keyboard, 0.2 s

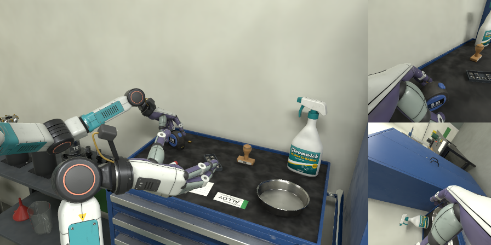R 15 298 541, 49 -9 87, 82 38 -42, 93, tips 15 -10 122, 21 103 119, 4 105 123, -13 105 119, -28 101 98. L -29 554 1119, 36 84 -42, -76 0 -65, 68, tips 15 -6 122, 24 -89 123, 6 -89 123, -9 -32 79, -18 -32 71. Camera 1560, 1 40 92, 100 -2 0

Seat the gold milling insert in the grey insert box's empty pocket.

L> x9 thumb 0 -5 0 index -1 3 0 middle 0 5 0
